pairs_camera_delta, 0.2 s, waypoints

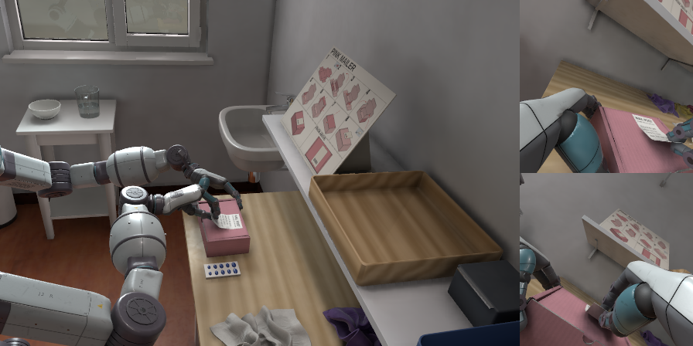R -155 130 1441, 61 57 55, 74 -66 -14, 0, tips 21 50 153, 29 66 154, 6 65 154. L -146 126 1577, 17 89 -43, -97 6 -25, 119, tips 21 23 146, 30 -135 149, 6 -129 155. Base. Camera 1746, 8 -85 -51

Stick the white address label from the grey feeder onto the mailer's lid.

R: position x=+1 y=+3 z=+3 rotation rx=-1.6 ry=-4.1 rz=+5.6 thumb thumb_x=+1 thumb_y=+16 thumb_z=-6 index index_x=+0 index_y=-10 index_z=-4 middle middle_x=+0 middle_y=-6 middle_z=-3 | L: position x=+0 y=+0 z=+0 rotation rx=+0.0 ry=-0.1 rz=+0.1 thumb thumb_x=-1 thumb_y=-4 thumb_z=+2 index index_x=+0 index_y=+4 index_z=+2 middle middle_x=+0 middle_y=+9 middle_z=+1
